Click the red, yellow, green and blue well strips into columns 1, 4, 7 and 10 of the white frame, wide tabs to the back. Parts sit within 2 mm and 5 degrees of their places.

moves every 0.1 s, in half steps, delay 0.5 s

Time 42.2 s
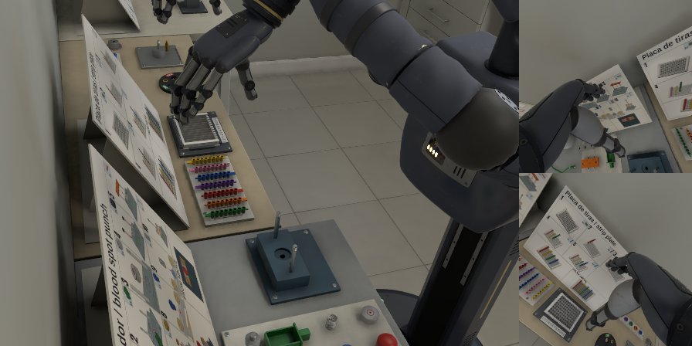C537 R475606514500600500413500451096t515488623i521606624m504606625r487607622l472604602e549591576 L493600422500600500587500549096t515512623i521394624m504394625r487393622l472396602e570580382

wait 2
Ri501500500r500489501l500498501
Ri502500500m501500500r500458494l502476507
Ri502500500m502500500r502437467l506446496
Rm502500500r503450448l507439468
Rl505462455
Rl501489465
Rl500501487
Rt500501500i500498501m500499500r500501495l500502494
R501502496500498500500t500509501i500488501m500491500 L507500495
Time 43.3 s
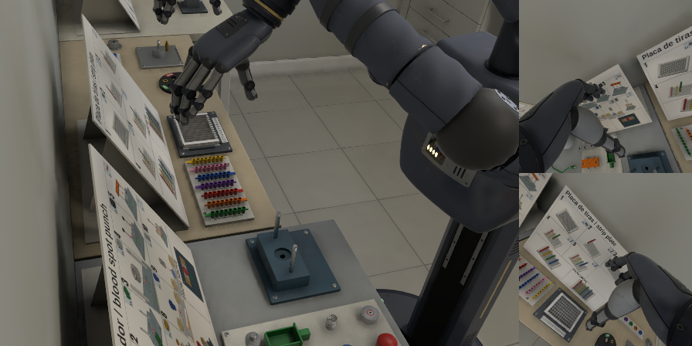C537 R475606514500600500413500451096t515488623i523605624m505606625r488549602l476562605e549591576 L493600422500600500587500549096t515512623i521394624m504394625r487393622l472396602e570580382

R504508491500492500500t500511501i500486501m500488500 L515500485e519486480
R509516482500486500500t500514501i501489500m500488500 L527500472e528482464
R511522475500482500500t500512500i501490500m500488500 L541498459e532490447
R512526469498476502500t500513500i500489500m500488500 L551498449e536498436
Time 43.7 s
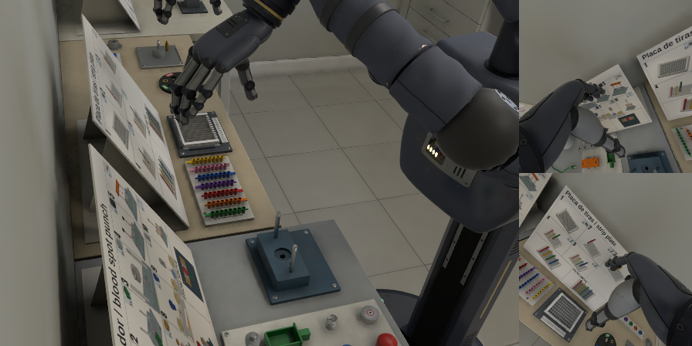C537 R475606514500600500413500451096t515488623i523605624m506606625r490539570l478538563e549591576 L493600422500600500587500549096t515512623i521394624m504394625r487393622l472396602e570580382

R513532463498472502500t500513500i500489500m500488500 L558500440e543502430
R515536460498470500500t500512500i500489500m500488500 L563500437
R515536460500468500500t500510500i500488500m500488500 L565500436
R517534460500468500500t500509500i500487500m500488500 L565500436
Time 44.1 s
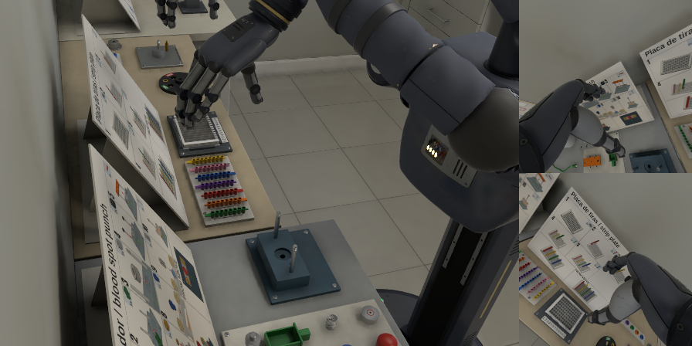C537 R476608511500600500417500445075t515502624i524591626m506593625r490540566l478539560e547593576 L497600418500600500587500549096t515512623i521394624m504394625r487393622l472396602e575578375

R517536460498470500500t500509500i500487500m500488500 L565500436
R515536460498470500500t500510500i500493500m500489500 L560500441
R515536460498470502500t500510500i500495500m500494500 L550500452
R515536460498468502500t500504500m500496500 L538500464e541504470
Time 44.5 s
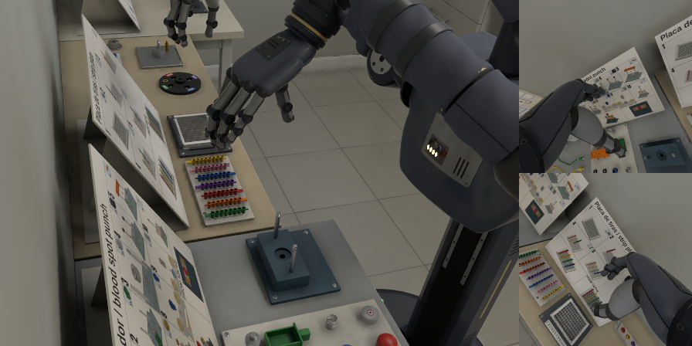C537 R479615503499600499430499428045t515517624i524576626m506577625r490540566l479539560e544598576 L509600405499600500587500549096t515512623i521394624m504394625r487393622l472396602e585579359

R515536460498468500500t500501500m500499500 L528500474
R515536462498470498500t500504499i499497499m500497499r500500499l500500499 L515498485
R515536462498470500500t500502500i500500499m501500500
R513536461498470500500
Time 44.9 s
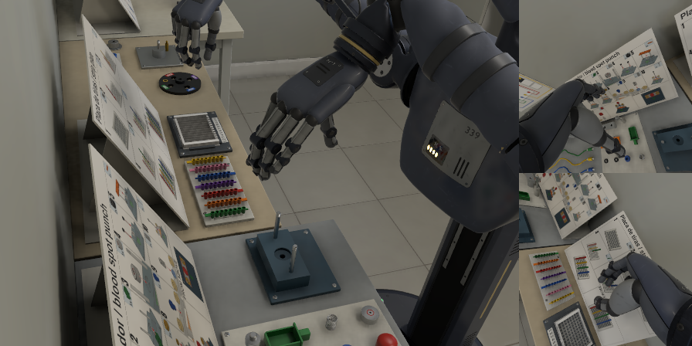C537 R482623495499600499448498414020t515528625i524563626m506563626r490540566l479539560e541600575 L523600392499600500587500549096t515512623i521394624m504394625r487393622l472396602e596582348

R513536461498468500500m500501500l501500500
R515536460496468501500r500500501
R517536460496470501500
R515536460498470498500
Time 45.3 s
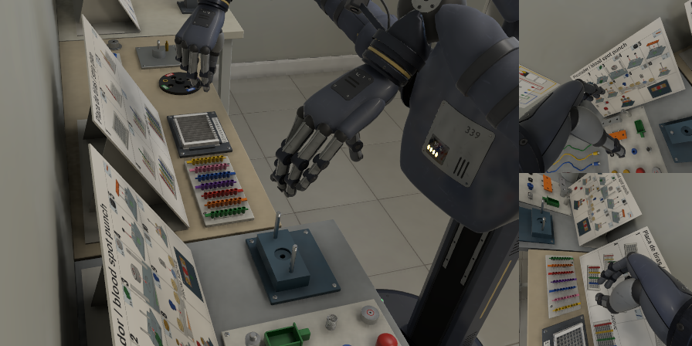C537 R485631486499600497470497405012t515533624i523559625m506560625r490540566l478540559e538597572 L528600387500600500587500549096t515512623i521394624m504394625r487393622l472396602e601583345

R515538462498470498500
R515542460498470500500
R515548460498468500500
R512558465498472500500
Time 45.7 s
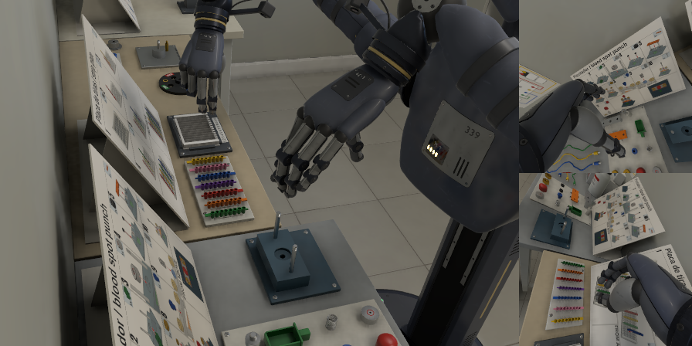C537 R488639478499600496493496400013t515533625i524561625m506561625r490540566l479540559e533594567 L527600387500600500587500549096t515512623i521394624m504394625r487393622l472396602e600583345

R511570473498478500500
R507572484498486500500
R503566493
R500550500
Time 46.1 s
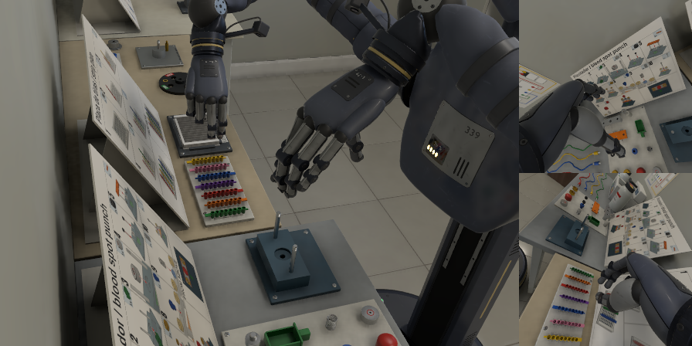C537 R492647469501600495516495401013t515533625i524561625m506561625r490540566l479540559e526591559 L527600388500600500587500549096t515512623i521394624m504394625r487393622l472396602e600583345

R500536502500500500500 L502500500
R500520500
hold
hold
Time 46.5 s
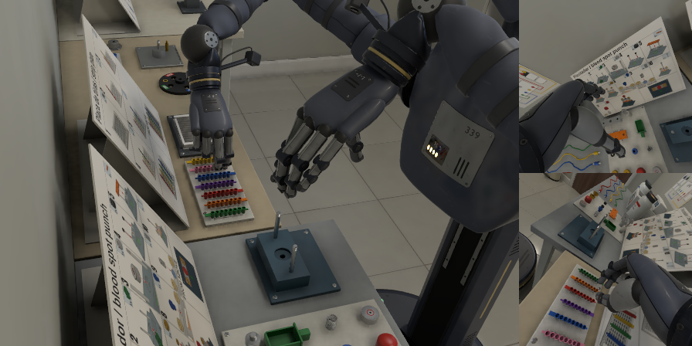C537 R493662464502600494530494405013t515533625i524561625m506561625r490540566l479540559e520595554 L527600387500600500587500549096t515512623i521394624m504394625r487393622l472396602e600583345

hold
hold
R500512500
R500524500
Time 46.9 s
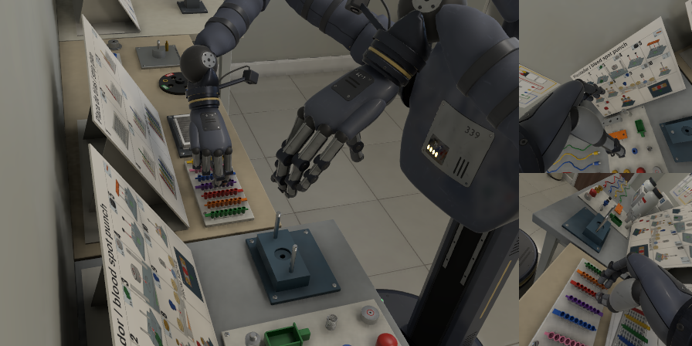C537 R493669464502600494530494405013t515533625i524561625m506561625r490540566l479540559e519596553 L527600387500600500587500549096t515512623i521394624m504394625r487393622l472396602e601583345

R500532500
R498532500
R498526500
R500518500
hold
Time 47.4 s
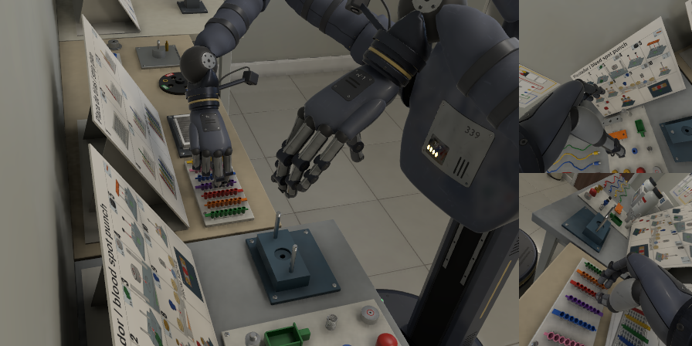C537 R493671464502600494530494405013t515533625i524561625m506561625r490540566l479540559e518597553 L528600387500600500587500549096t515512623i521394624m504394625r487393622l472396602e601583345

hold
R500500500
hold
hold
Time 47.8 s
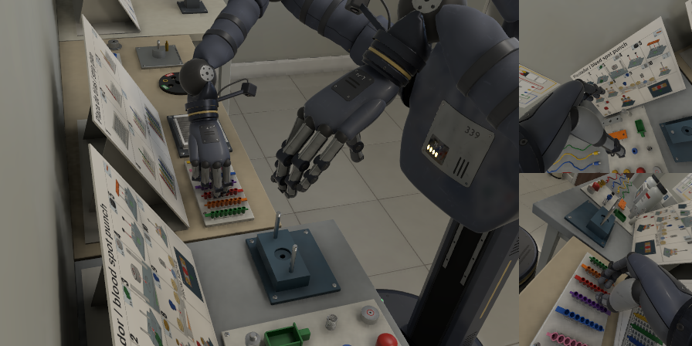C537 R493677464502600494530494405013t515533625i524561625m506561625r490540566l479540559e517599552 L527600387500600500587500549096t515512623i521394624m504394625r487393622l472396602e601583345

hold
Re502512508
Rt500502500m500499500e500522508
Rt500506500i500496500m500495500
R500502500
Rt500505500i500496500m500495500
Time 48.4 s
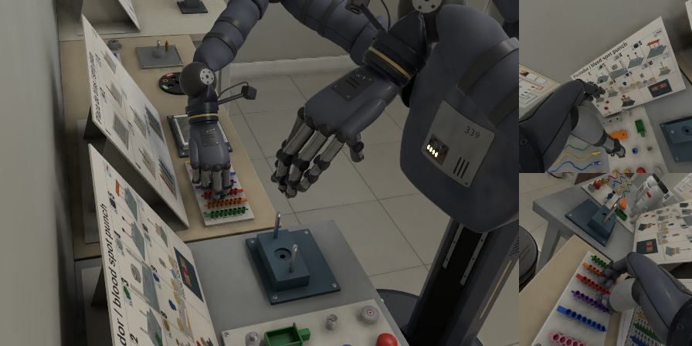C537 R493677464502600494530494405013t515533625i524561625m506561625r490540566l479540559e517599552 L527600387500600500587500549096t515512623i521394624m504394625r487393622l472396602e601583345

Rt500500499i500496501m500500499
Rt500506498i499499500m500498499r500500499
Rt501511496i499498498m500496498r500500497l500500498
R500490500t501515495i499496497m500494497
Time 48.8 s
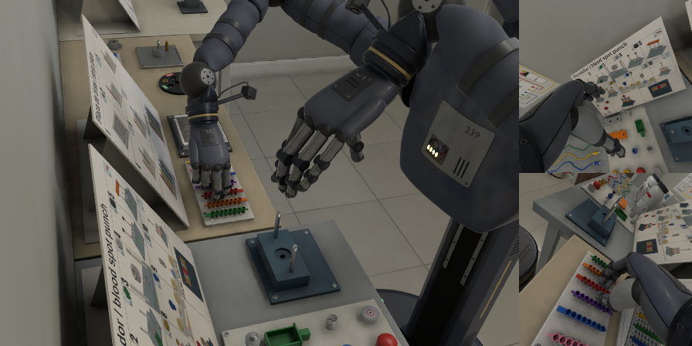C537 R493677464502600494530494405007t515536625i524559625m506558625r490540566l479540559e517602553 L527600388500600500587500549096t515512623i521394624m504394625r487393622l472396602e601583345

R500474500500502500500r500500497l500500497
R500464508500518500500i499494498m499493497r500500497
R498462521500538500500t501512496r500500497l501500498
R496474529500556500500r500500497l501501498
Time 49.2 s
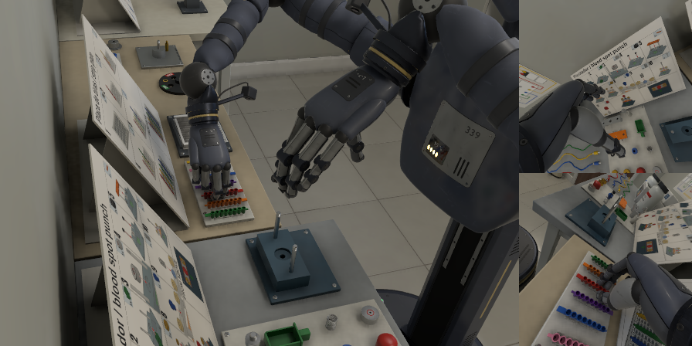C537 R493678464502600494530494405005t515537625i524557626m506557625r490540566l479540559e517602553 L528600387500600500587500549096t515512623i521394624m504394625r487393622l472396602e601583345

R493490536502568500500
R493498536500570500500r500500497l500500498
R494498532500568500500
R494498532500566500500r500501498l500500498e535486524
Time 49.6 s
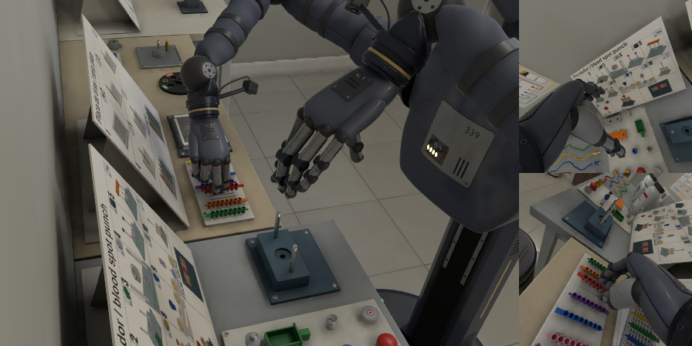C537 R493672465501600494521494402004t515538624i524558625m506557625r490540562l479540556e521600558 L527600387500600500587500549096t515512623i521394624m504394625r487393622l472396602e601583345

R494500532500564500500e527484515
R494500532500562500500e521500516
R492500534502566500500r499501499l500501499e514524520
R491500536502574500500e505540517
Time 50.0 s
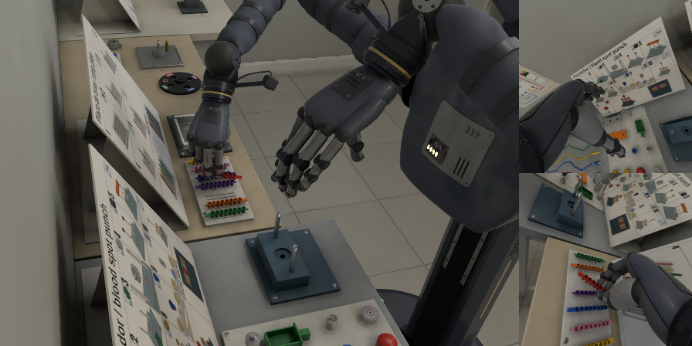C537 R491670473498600494473494404004t515538624i524557625m506557625r491540559l479540553e531599568 L527600388500600500587500549096t515512623i521394624m504394625r487393622l472396602e601583345

R489500539500578500500e497528507
R489498539500578502500r500501499l500501499
R492500540502576502500
R492500540502576500500
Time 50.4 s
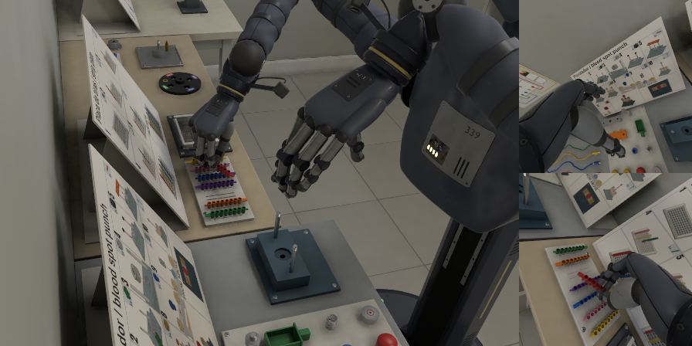C537 R490670479496600495433494426004t515538624i524557625m506557625r491541557l479540552e536600572 L528600387500600500587500549096t515512623i521394624m504394625r487393622l472396602e601583345

R491500538502576500500
R491500536502576500500
R491500536500576500500
R491500538500576500500
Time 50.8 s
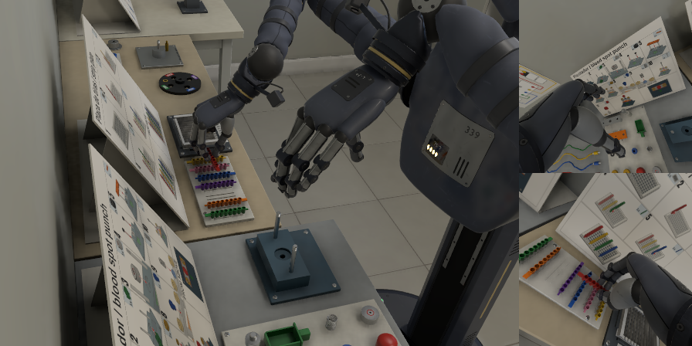C537 R488670488494600498404494474004t515538624i524557625m506557625r490542556l478542551e534602571 L527600388500600500587500549096t515512623i521394624m504394625r487393622l472396602e601583345

R491500538500576500500
R491500538500576498500
R491500536500574498500
R492500534502570500500
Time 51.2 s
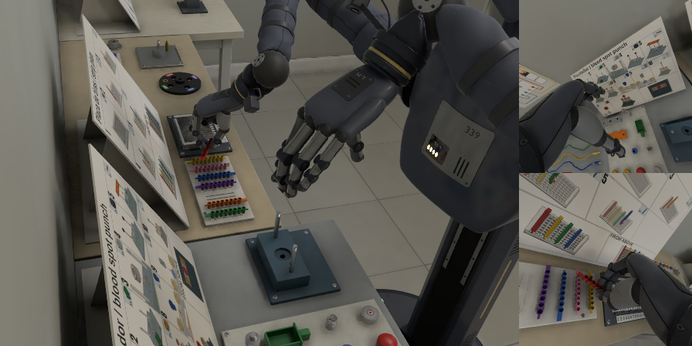C537 R486670496494600502404494529004t515538624i524557625m506557625r490542556l478542551e527592560 L527600387500600500587500549096t515512623i521394624m504394625r487393622l472396602e601583345

R494504530502556500500
R494508524500542500500
R496514513500526500500
R499518504
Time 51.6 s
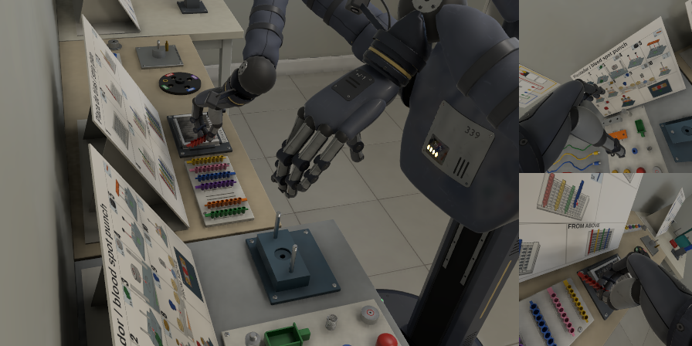C537 R484670504496600504435494576004t515538624i524557625m506557625r490542556l478542551e521588552 L528600387500600500587500549096t515512623i521394624m504394625r487393622l472396602e601583345

R500514502500502500500
hold
hold
hold
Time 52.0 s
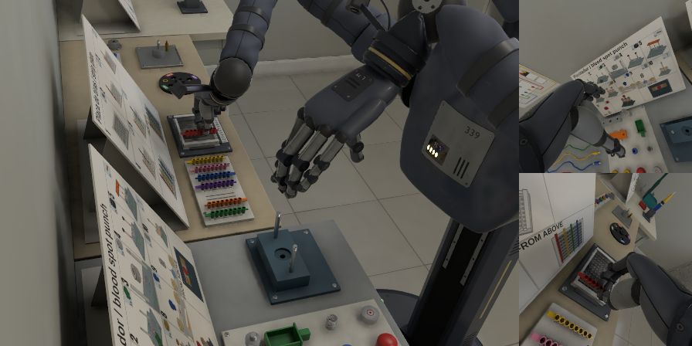C537 R483671510498600506468494595004t515538624i524557625m506557625r490542556l478542551e519588548 L527600387500600500587500549096t515512623i521394624m504394625r487393622l472396602e601583345

R500502498502498498500
R500504498503496495500
R500504498503496493500
R498504498503496495500
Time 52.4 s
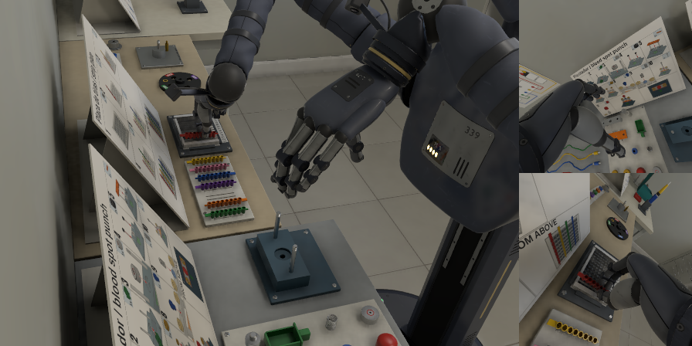C537 R483674511498600506470494595004t515538624i524557625m506557625r490542556l478542551e518588548 L528600387500600500587500549096t515512623i521394624m504394625r487393622l472396602e601583345

R498506500502496498500
R500506500502498498500
R502504500
hold
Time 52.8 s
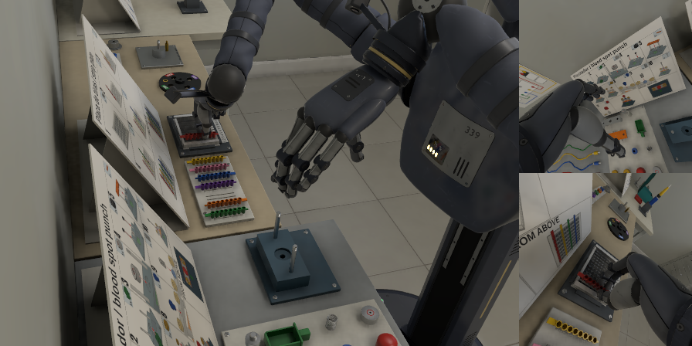C537 R483674510501600507468493595004t515538624i524557625m506557625r490542556l478542551e517588547 L527600387500600500587500549096t515512623i521394624m504394625r487393622l472396602e601583345

hold
R500502500
hold
hold
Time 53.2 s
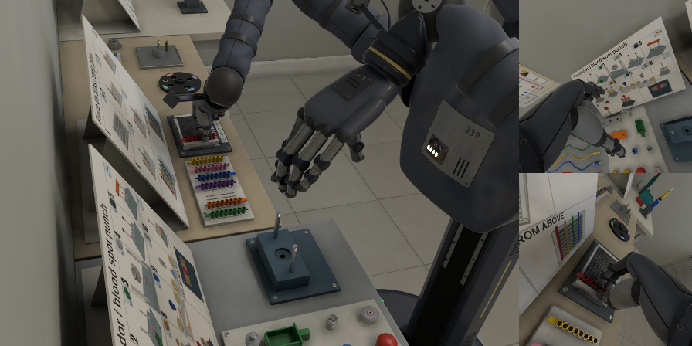C537 R483675510503600509467493594004t515538624i524557625m506557625r490542556l478542551e517588545 L528600387500600500587500549096t515512623i521394624m504394625r487393622l472396602e601583345

hold
hold
hold
hold
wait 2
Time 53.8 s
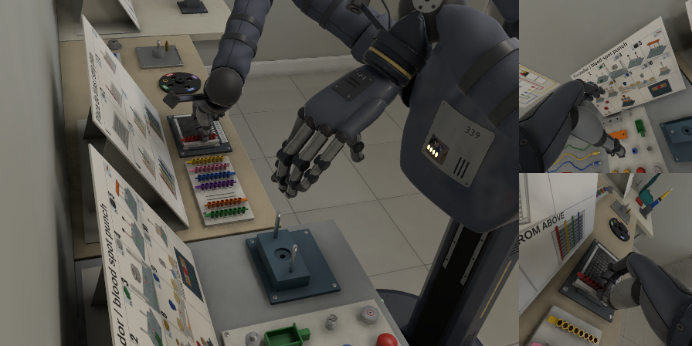C537 R483675510503600509467493594004t515538624i524558625m506557625r490542556l478542551e517588545 L528600387500600500587500549096t515512623i521394624m504394625r487393622l472396602e601583345

hold
Rt500507498i499496499m500496498r500501500
R500500500t500502500i500499500m500499500r500501500
Rt500499500i500501500m500501500r500499500
Rt500498500i500502500m500502500r500499500
Rt500497500i500503500m500502500
Rt500498500
Rt500498500i500501500
Rt500498500i500499500r500500503l500499501
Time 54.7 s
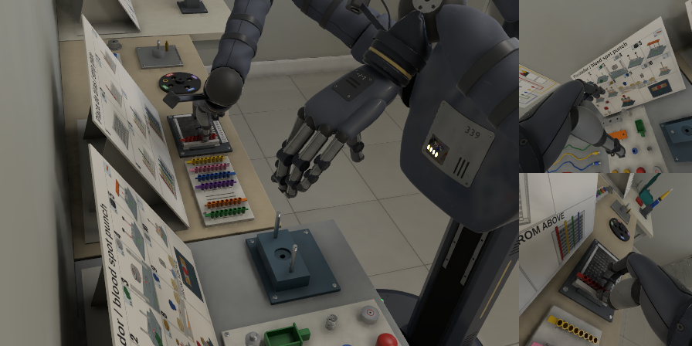C537 R483675510503600509467493594006t515538625i524558625m506558626r490543556l478542551e517588546 L528600387500600500587500549096t515512623i521394624m504394625r487393622l472396602e601583345

Rr500499504l501498505
Rr500499507l500498504
Rt500499500m500501500l501498504
R500496500r500499504l500499504
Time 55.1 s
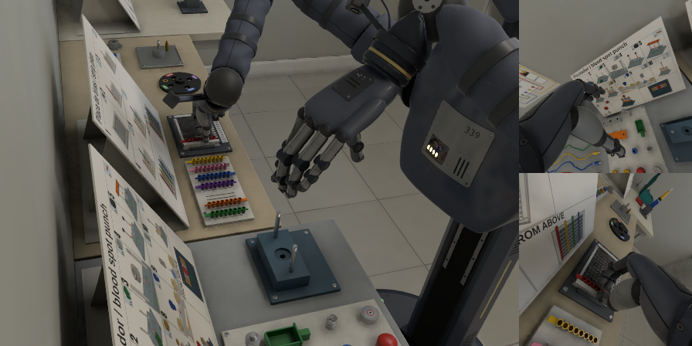C537 R483675510503600509467493594010t515535624i524561625m506560626r490542556l478542551e517588545 L527600387500600500587500549096t515512623i521394624m504394625r487393622l472396602e601583345

R498490502r500500502l500499504
R491488508497502505500r500500502l500500503
R481492520496506509500
R480498522495506507500
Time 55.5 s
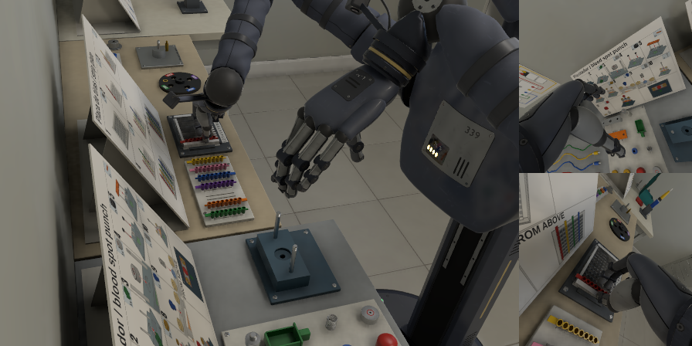C537 R483675510503600509467493594011t515534624i524560625m506560626r490541563l478540555e517588545 L528600387500600500587500549096t515512623i521394624m504394625r487393622l472396602e601583345

R488504512r500500501
R496508501
R501510496
R501512496
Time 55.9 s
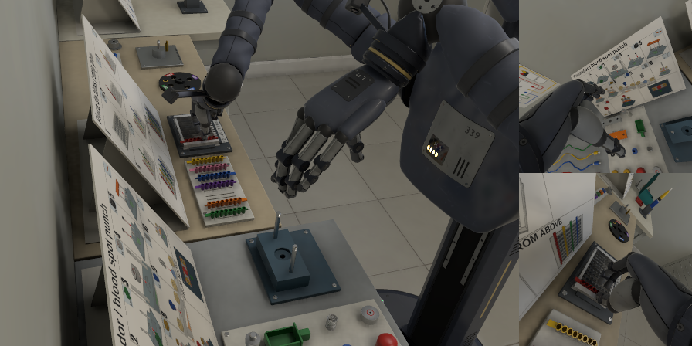C537 R481673512500600507469493595012t515533624i524560625m506561626r490540565l478539559e518589548 L528600387500600500587500549096t515512623i521394624m504394625r487393622l472396602e601583345

R502518498
R500522498500500500500t500496501
R500524500t501494502
R500526502t502492503
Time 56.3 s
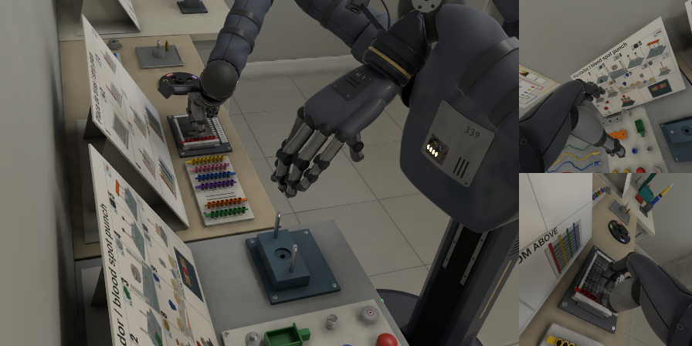C537 R479674513499600506470494595011t515535624i524560625m506561626r490540566l478539559e518589549 L528600387500600500587500549096t515512623i521394624m504394625r487393622l472396602e601583345

Rt502490503
Rt502488504
Rt502486504
Rt503485504
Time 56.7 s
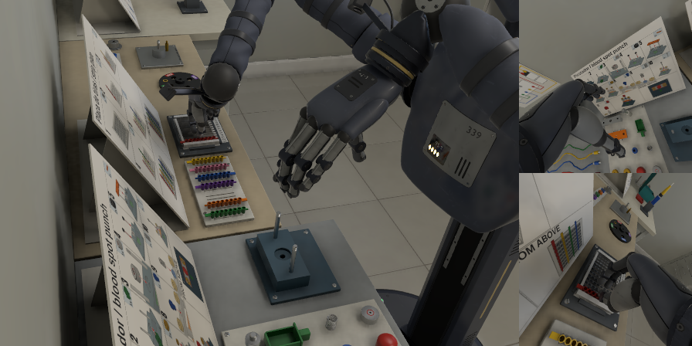C537 R480675512497600505470494595006t514539622i524560625m506561626r490540566l478539559e518590548 L528600387500600500587500549096t515512623i521394624m504394625r487393622l472396602e601583345

R499516504t503484504
R499498504t503483504
R498482500502486498500t503483504
R502470491502462500500t502487503
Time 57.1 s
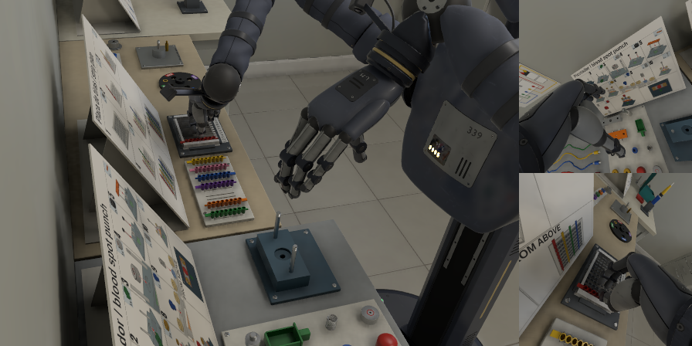C537 R480675512497600505470494595006t514540622i524560625m506561626r490540566l478539559e518590548 L528600387500600500587500549096t515512623i521394624m504394625r487393622l472396602e601583345

R507470484500440500500t499503500
R507482482500430500500t498510498
R505496483500424500500
R503502483500422500500t499506498
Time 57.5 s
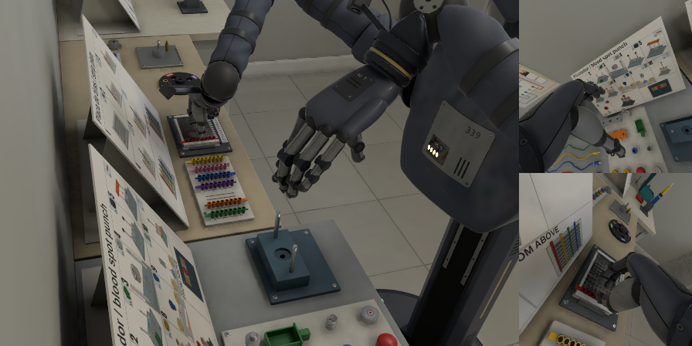C537 R479673513498600505466494594020t517525626i524560625m506561626r490540566l478539559e519589550 L527601388500600500587500549096t515512623i521394624m504394625r487393622l472396602e601583345

R503502485500432500500
R504500489500446502500
R504500489500456502500
R504500487500460500500e531540535
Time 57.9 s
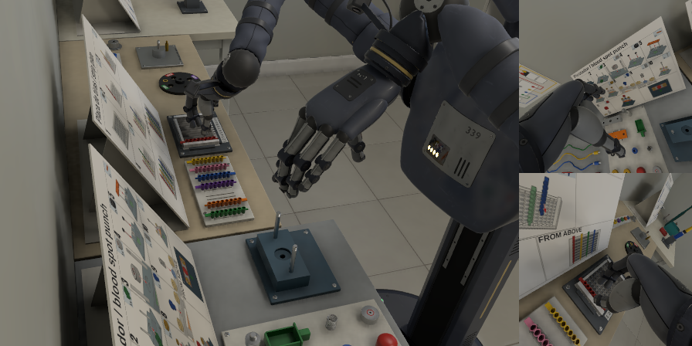C537 R480669509496600504426494567015t516531625i524560625m506561626r490540566l478539559e527591560 L528600387500600500587500549096t515512623i521394624m504394625r487393622l472396602e601583345

R502500487500456500500e532488520
R502500489500450500500e536446509
R504500489500448500500
R504500489500440500500
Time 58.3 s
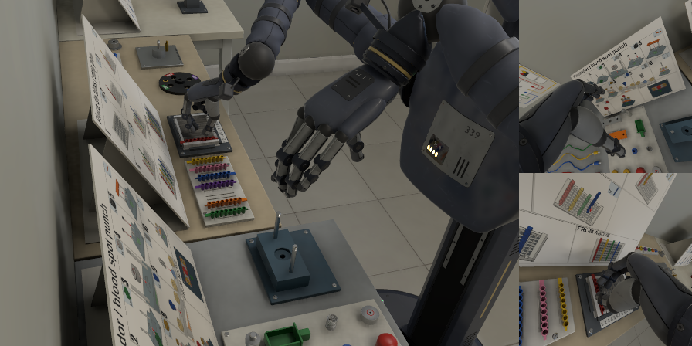C537 R481669506494600502405494529012t515533624i524560625m506561626r490540566l478539559e535605573 L528600387500600500587500549096t515512623i521394624m504394625r487393622l472396602e601583345

R503500485500430500500
R503500485498430498500
R504500487498436498500
R504498487500444500500
